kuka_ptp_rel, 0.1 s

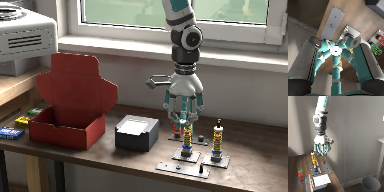R joints 14 54 105 0 21 -23, 536 -123 154, 0 0 -100, 99 15 0, 24, tips 0 -19 147, 19 -6 146, 12 16 147, -12 17 147, -19 -6 147. Torso joints 888. Base. Camera -226 -966 661, 55 75 -36, 81 -59 1

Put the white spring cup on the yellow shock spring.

PTP_REL {A1 -0.63, A2 -0.02, A3 -0.92, A4 -0.12, A5 0.88, A6 -3.24}
GRIP(8.5)
